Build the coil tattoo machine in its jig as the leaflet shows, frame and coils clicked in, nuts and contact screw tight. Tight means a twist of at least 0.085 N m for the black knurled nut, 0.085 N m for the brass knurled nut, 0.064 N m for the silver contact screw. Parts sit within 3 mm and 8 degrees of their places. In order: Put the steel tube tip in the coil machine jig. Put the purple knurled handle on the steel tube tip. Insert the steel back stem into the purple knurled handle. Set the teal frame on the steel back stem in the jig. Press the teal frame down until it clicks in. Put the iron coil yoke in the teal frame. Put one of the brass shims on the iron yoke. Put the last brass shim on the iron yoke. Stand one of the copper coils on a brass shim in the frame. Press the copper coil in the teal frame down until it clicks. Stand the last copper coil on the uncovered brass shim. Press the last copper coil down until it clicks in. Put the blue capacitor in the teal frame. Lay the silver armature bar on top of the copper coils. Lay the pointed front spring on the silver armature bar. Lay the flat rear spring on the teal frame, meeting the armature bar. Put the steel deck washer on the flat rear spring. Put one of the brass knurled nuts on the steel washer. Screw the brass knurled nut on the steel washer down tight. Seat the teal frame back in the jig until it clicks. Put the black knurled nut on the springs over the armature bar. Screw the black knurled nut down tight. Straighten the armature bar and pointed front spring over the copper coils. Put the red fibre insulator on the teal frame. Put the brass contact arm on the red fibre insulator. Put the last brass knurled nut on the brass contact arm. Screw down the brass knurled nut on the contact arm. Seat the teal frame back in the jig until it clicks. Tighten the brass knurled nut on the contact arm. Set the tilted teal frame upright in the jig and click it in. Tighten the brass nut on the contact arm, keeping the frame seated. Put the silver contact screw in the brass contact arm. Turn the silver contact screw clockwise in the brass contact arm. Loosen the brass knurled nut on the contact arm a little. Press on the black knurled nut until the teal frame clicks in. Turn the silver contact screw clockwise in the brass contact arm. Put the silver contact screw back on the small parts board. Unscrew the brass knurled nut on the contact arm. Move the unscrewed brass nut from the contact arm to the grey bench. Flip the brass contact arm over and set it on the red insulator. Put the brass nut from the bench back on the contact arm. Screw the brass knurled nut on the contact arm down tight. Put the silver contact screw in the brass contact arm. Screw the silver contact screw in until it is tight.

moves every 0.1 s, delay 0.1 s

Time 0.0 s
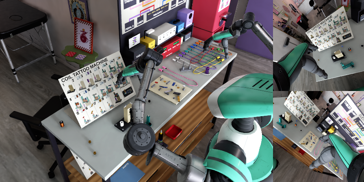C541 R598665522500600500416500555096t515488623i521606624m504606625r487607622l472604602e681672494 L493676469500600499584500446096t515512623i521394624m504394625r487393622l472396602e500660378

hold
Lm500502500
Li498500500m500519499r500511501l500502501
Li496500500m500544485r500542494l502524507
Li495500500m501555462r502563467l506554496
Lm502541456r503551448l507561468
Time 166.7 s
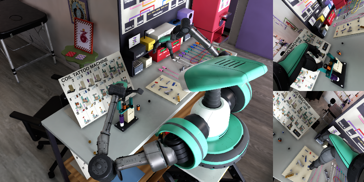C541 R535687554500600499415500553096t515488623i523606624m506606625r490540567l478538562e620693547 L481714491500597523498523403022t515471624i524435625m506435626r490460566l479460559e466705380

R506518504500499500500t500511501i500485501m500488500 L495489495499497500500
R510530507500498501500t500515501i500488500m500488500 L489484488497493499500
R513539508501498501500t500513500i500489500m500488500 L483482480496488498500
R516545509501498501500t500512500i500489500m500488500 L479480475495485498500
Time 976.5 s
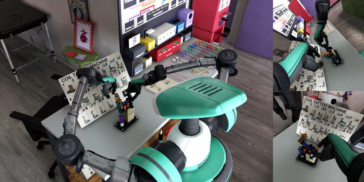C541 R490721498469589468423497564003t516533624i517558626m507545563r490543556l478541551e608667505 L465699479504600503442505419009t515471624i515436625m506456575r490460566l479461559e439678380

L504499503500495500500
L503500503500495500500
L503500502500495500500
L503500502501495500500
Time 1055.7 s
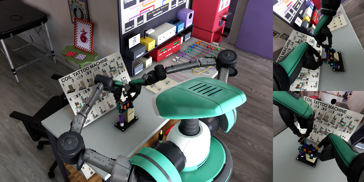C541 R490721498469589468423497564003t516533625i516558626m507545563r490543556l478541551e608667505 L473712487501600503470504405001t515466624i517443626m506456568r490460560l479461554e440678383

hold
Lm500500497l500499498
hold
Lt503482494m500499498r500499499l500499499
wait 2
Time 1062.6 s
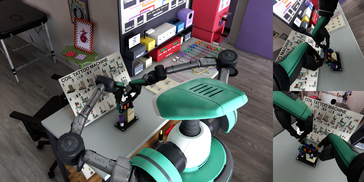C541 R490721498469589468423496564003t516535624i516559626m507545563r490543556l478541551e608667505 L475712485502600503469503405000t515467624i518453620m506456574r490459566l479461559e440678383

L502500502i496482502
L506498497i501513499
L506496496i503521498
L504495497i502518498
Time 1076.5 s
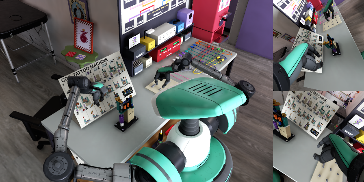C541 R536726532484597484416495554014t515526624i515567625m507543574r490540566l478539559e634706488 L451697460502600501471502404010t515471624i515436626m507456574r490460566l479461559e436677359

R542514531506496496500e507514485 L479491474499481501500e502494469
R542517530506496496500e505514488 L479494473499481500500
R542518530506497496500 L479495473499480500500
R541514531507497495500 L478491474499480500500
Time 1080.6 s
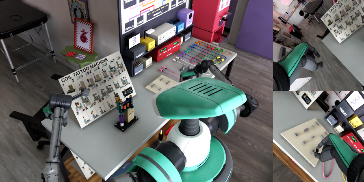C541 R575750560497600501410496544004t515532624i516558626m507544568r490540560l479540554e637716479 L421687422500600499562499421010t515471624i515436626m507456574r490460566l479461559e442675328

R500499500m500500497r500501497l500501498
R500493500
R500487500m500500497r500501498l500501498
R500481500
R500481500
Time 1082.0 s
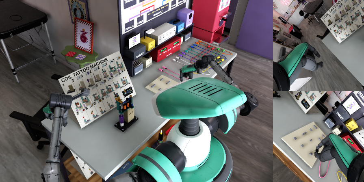C541 R573741559497600501409496542004t515532624i516558626m507545562r490543556l478542551e637714480 L421687423500600499562499421010t515471624i515436626m507456574r490460566l479461559e442675328

R471469477500489500500e498486511
R468466475500488500500 Le501498499
R468467474499487500500
R467466474499487500500
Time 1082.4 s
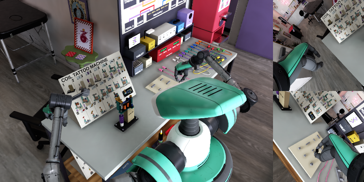C541 R562730550497600501404497529004t515532624i516558626m507545562r490543556l478542551e636709484 L421687423500600499562499421010t515471624i515436626m507456574r490460566l479461559e442675328

R467468473499488500500
R465469472500489500500
R464475471500488500500
R464482471499485500500
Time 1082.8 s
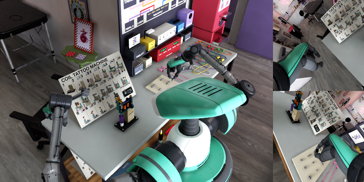C541 R548717539497600500401497512004t515532624i516558626m507545562r490543556l478542551e633702491 L421687423500600499562499421010t515471624i515436626m507456574r490460566l479461559e442675328

R464488471499483501500
R461490470500483501500
R459492467500484501500
R458492466499484500500
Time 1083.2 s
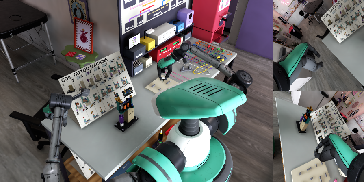C541 R531710526497600499401497487004t515532624i516558626m507545562r490543556l478542551e626686499 L421687423500600499562499421010t515471624i515436626m507456574r490460566l479461559e442675328

R458493466499484500500
R457493467500483501500e470462512
R457493467500483502500e467465510
R458493466499484501500e462468509
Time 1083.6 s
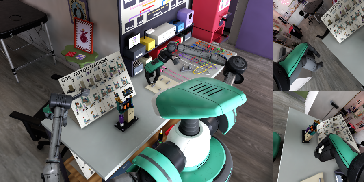C541 R514707512498600498406498465004t515532624i516558626m507545562r490543556l478542551e614669503 L421687422500600499562499421010t515471624i515436626m507456574r490460566l479461559e442675328

R458492466499484501500
R457492466499484501500
R457492467499483501500
R457492467499483501500
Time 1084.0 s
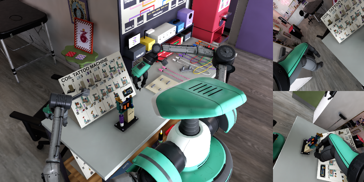C541 R499705501499600497415498447004t515532624i516558626m507545562r490543556l478542551e601660505 L421687423500600499562499421010t515471624i515436626m507456574r490460566l479461559e442675328

R458492467500484501500
R460493468500485501500
R468498474500488501500e461502500
R481507484499493501500e477512504
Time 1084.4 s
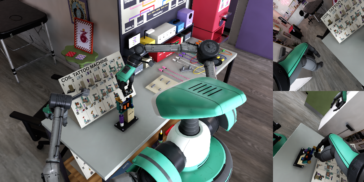C541 R482702488500600497429498430004t515532624i516558626m507545562r490543556l478542551e580653505 L421687423500600499562499421010t515471624i515436626m507456574r490460566l479461559e442675328

R492511494499497501500e491510504
hold
hold
hold
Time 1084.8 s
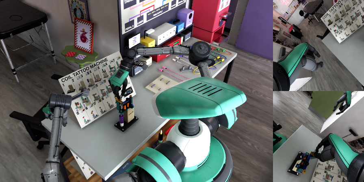C541 R477705483500600496434497425004t515532624i516558626m507545562r490543556l478542551e574656506 L421687423500600499562499421010t515471624i515436626m507456574r490460566l479461559e442675327

hold
R501501500
R503501501
R503502501
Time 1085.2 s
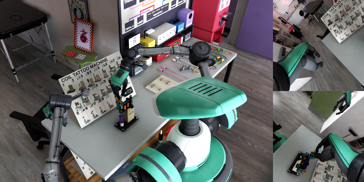C541 R477705483499600496434496425004t515532624i516558626m507545562r490543556l478542551e574656506 L421687422500600499562499421010t515471624i515436626m507456574r490460566l479461559e442675327

R501502501
hold
hold
R500500500
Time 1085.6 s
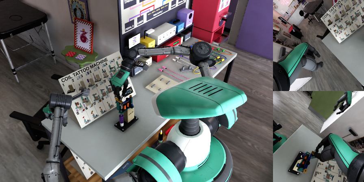C541 R478706484499600496434496425004t515532624i516558626m507545562r490543556l478542551e575657506 L421687422500600499562499421010t515471624i515436626m507456574r490460566l479461559e442675327

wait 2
R501500500
hold
R501501500
hold
R501500500
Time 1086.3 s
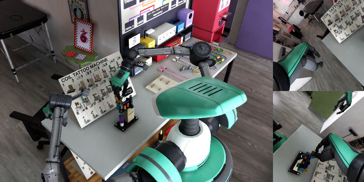C541 R478706484499600496434496425004t515532624i516558626m507545562r490543556l478542551e575657506 L421687422500600499562499421010t515471624i515436626m507456574r490460566l479461559e442675327

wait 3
R500501500
R500502500
hold
R500501500
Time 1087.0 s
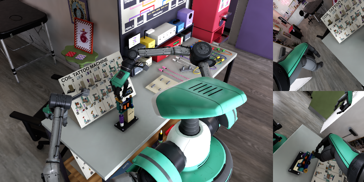C541 R478707484499600496434496425004t515532624i516558626m507545562r490543556l478542551e575657506 L421687422500600499562499421010t515471624i515436626m507456574r490460566l479461559e442675327

hold
R500500500
hold
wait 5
R500499500
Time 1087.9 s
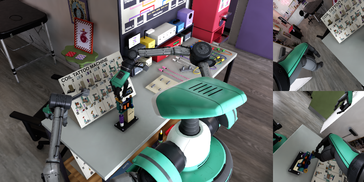C541 R478707484499600496434496425004t515532624i516558626m507545562r490543556l478542551e575657506 L421687422500600499562499421010t515471624i515436626m507456574r490460566l479461559e442675327

hold
hold
R500499500
hold
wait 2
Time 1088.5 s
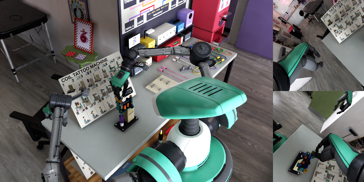C541 R478706484499600496434496425004t515532624i516558626m507545562r490543556l478542551e575657506 L421687422500600499562499421010t515471624i515436626m507456574r490460566l479461559e442675327

R500500499
R500501499
hold
R500502500
hold
R500500500
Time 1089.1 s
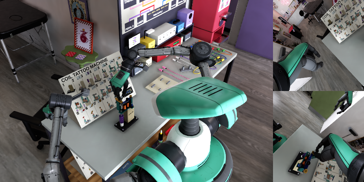C541 R478707483499600496434496425004t515532624i516558626m507545562r490543556l478542551e575657506 L421687422500600499562499421010t515471624i515436626m507456574r490460566l479461559e442675327

hold
hold
hold
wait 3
R500499501
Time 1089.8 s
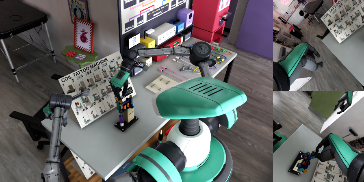C541 R478707483499600496434496425004t515532624i516558626m507545562r490543556l478542551e575657506 L421687422500600499562499421010t515471624i515436626m507456574r490460566l479461559e442675327

hold
hold
R500499500
hold
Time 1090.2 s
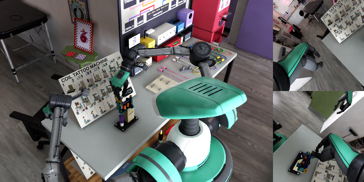C541 R478707484499600496434496425004t515532624i516558626m507545562r490543556l478542551e575657506 L421687423500600499562499421010t515471624i515436626m507456574r490460566l479461559e442675327

R499499500
hold
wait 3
R501501500
hold
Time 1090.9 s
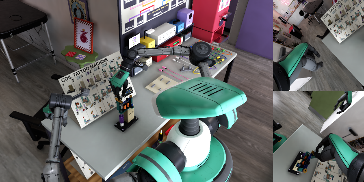C541 R477706484499600496434496425004t515532624i516558626m507545562r490543556l478542551e574657506 L421687423500600499562499421010t515471624i515436626m507456574r490460566l479461559e442675327

R500502500
hold
R500501500t502509498
hold
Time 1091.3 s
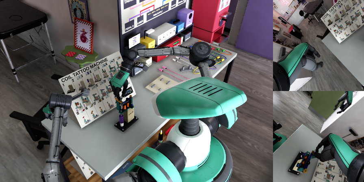C541 R477707484499600496434496425004t515532624i516558626m507545562r490543556l478542551e574657506 L421687423500600499562499421010t515471624i515436626m507456574r490460566l479461559e442675327

hold
R500500500
R500501500
R500502500
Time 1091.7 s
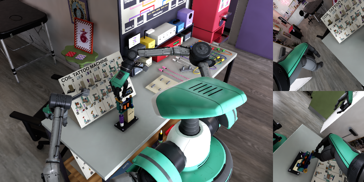C541 R477707484499600496434496425004t516532624i516558626m507545562r490543556l478542551e574657507 L421687422500600499562499421010t515471624i515436626m507456574r490460566l479461559e442675327

R500503500
hold
R500502500
R501502500
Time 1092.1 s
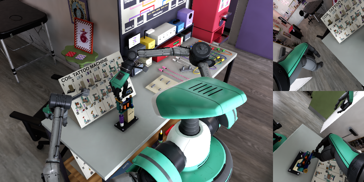C541 R477708484499600496434496425004t516532624i516558626m507545562r490543556l478542551e574657507 L421687423500600499562499421010t515471624i515436626m507456574r490460566l479461559e442675327

R501503500
hold
R500501500
hold
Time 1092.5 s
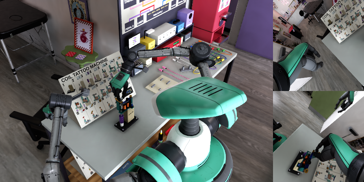C541 R477709484499600496434496425004t516532624i516558626m507545562r490543556l478542551e574658507 L421687423500600499562499421010t515471624i515436626m507456574r490460566l479461559e442675327

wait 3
R500501500
hold
R500502499t500508497
hold
hold
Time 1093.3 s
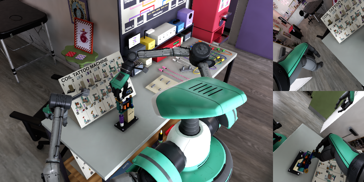C541 R477710484499600496434496425004t516532624i516558626m507545562r490543556l478542551e574658507 L421687422500600499562499421010t515471624i515436626m507456574r490460566l479461559e442675327

R500499500
hold
hold
hold
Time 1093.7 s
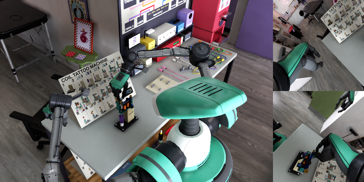C541 R477710484499600496434497425004t515532624i516558626m507545562r490543556l478542551e574658507 L421687422500600499562499421010t515471624i515436626m507456574r490460566l479461559e442675327

hold
hold
R501500500t500504499i501495499
Rt501500500i500499500
R501499500t500499500i500501500
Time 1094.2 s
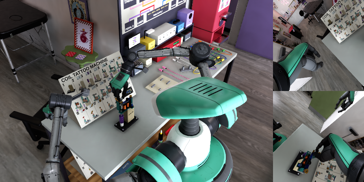C541 R477710484499600496434496425005t515532624i516559626m507545562r490543556l478542551e574658507 L421687422500600499562499421010t515471624i515436626m507456574r490460566l479461559e442675327

R500499500t500498500i500502500
Rt500498500
Ri500502500
Ri499503499m500500502r500499502l500499501
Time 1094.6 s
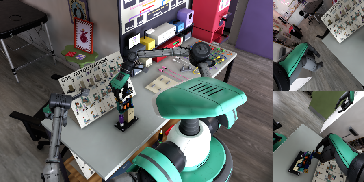C541 R477710484499600496434496425008t515529624i516561626m507545562r490543556l478542551e574658507 L421687423500600499562499421010t515471624i515436626m507456574r490460566l479461559e442675327

Rt500501500i499503499m500499505r500499504l500499504
Rm500499508r500498507l500499503
Rm499500505r500499506l501499505
Rm499500502r500500504l501500503
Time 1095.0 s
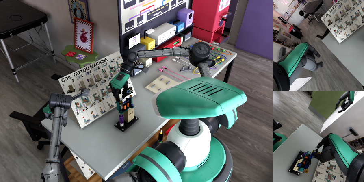C541 R477710484499600496434496425009t516530624i515564625m507544569r490541561l478540554e574658507 L421687422500600499562499421010t515471624i515436626m507456574r490460566l479461559e442675327

Rm500500502r500500502l500500503
Rm500500502r500500502l500500502
Rm500500502
Rm500500502r500500502
Rt499501500i500498500m500500503l501499502
Rt499504500i500496500
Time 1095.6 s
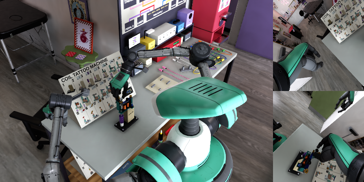C541 R477710484499600496434496425008t516530624i515564625m506543572r490541565l478540558e574658507 L421687422500600499562499421010t515471624i515436626m507456574r490460566l479461559e442675327

Ri501496500
Ri500495500
Rt501500500i500499500
Rt501504499i501495498m500500499r500500498l500500499
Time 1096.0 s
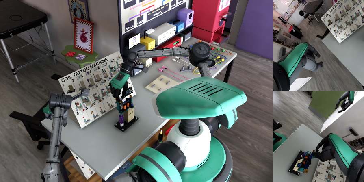C541 R477709484499600496434496425005t515533624i516561626m506544574r490541566l479539560e574658507 L421687422500600499562499421010t515471624i515436626m507456574r490460566l479461559e442675327

Rt501507498i501494497m500500497r500500497l501500497
Ri501493498
Rt501508498i501494499m500500497r500500497l501501497
Rm500500497r500500497l500500497
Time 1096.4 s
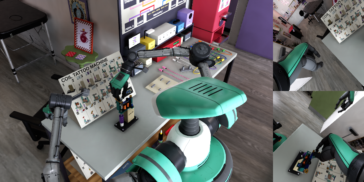C541 R477710484499600496434496425004t515533624i516559625m506544572r490540564l479539557e574658507 L421687423500600499562499421010t515471624i515436626m507456574r490460566l479461559e442675327

Rm500500497
Rt500506498m500500497r500500497l500500498
hold
Rm500500497r500501498l500501498
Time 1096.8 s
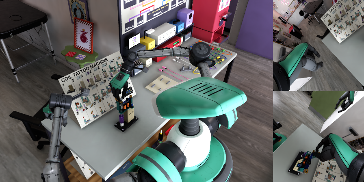C541 R477709484499600496434496425003t515533624i516560626m507544568r490540561l479539554e574658507 L421687422500600499562499421010t515471624i515436626m507456574r490460566l479461559e442675327

hold
hold
Rm500501499r500501499l500501499
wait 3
Rt501503499i501497499m500500501r500500501l500500501
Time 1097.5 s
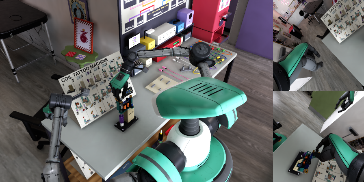C541 R477710484499600496434496425004t515533624i516560626m507545565r490542558l478541552e574658507 L421687422500600499562499421010t515471624i515436626m507456574r490460566l479461559e442675327

Rt500496500i500504500m500500502r500499502l500499502
Rt498496500i501505500m500500503r500499503
Rt494497500i505503500m500500503l501499502
Rt490502500i510498500m500500503r500500502
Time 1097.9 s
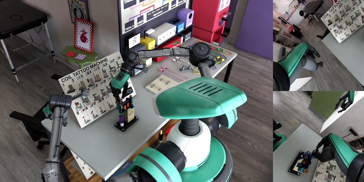C541 R477710484499600496434496425009t514530624i517563625m507545567r490541560l478540554e574658507 L421687422500600499562499421010t515471624i515436626m507456574r490460566l479461559e442675327

Rt489505500i511494500r500500502l500500502
Rt493507500i507493500r500500502
Rt499507500i501493499m500500501l500500501
Rt505508499i496492498m500500501r500500501
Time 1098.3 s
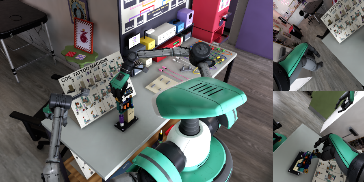C541 R477710484499600496434496425001t502535624i529557626m507545570r490541563l478540556e574658507 L421687422500600499562499421010t515471624i515436626m507456574r490460566l479461559e442675327

Rt507509499i494492498r500500501l501500501
Rt507505500i496495499m500500501
hold
Rt507504499i497495498
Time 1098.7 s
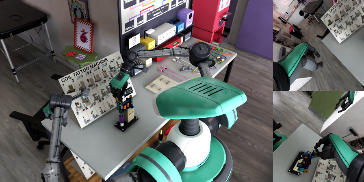C541 R477709484499600496434496425000t506538624i525555626m507545571r490541564l479540557e574658507 L421687422500600499562499421010t515471624i515436626m507456574r490460566l479461559e442675327

Rt508504498i496495497
Rt508504498i495495497m500500501r500500501
Rt509505498i496495498
Rt508506498i496494498
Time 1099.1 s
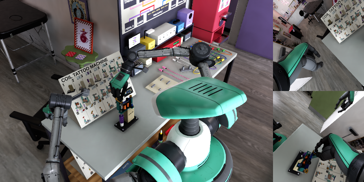C541 R477709484499600496434496425001t509535624i521557625m507545572r490541564l479540557e574658507 L421687423500600499562499421010t515471624i515436626m507456574r490460566l479461559e442675327

Rt508507498i497494498
hold
Rt503498500i498502500
Rt502495500i499506500
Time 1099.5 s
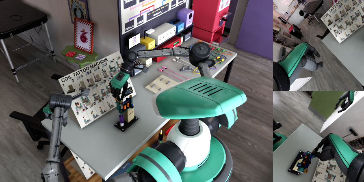C541 R477709484499600496434496425002t514534624i516558626m507545572r490541565l479540557e574658507 L421687423500600499562499421010t515471624i515436626m507456574r490460566l479461559e442675327

R501500499t501495500
Rt497497500i503504500
Rt491500500i508500500
Rt488505500i512496500
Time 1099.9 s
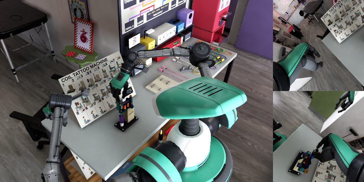C541 R477710484499600496434496425010t514529624i517563626m507545572r490541565l479540557e574658507 L421687422500600499562499421010t515471624i515436626m507456574r490460566l479461559e442675327

Rt489507500i510494500
Rt495507499i504493499
Rt502508499i498492499
Rt507509499i495491498
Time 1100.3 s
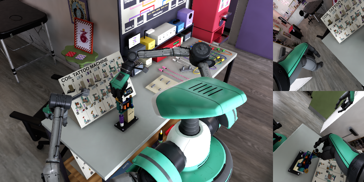C541 R477710484499600496434496425000t502536624i528557625m507545572r490541565l479540557e574658507 L421687422500600499562499421010t515471624i515436626m507456574r490460566l479461559e442675327

Rt509505500
Ri496495499
Ri497496498
Rt507504499i496495498
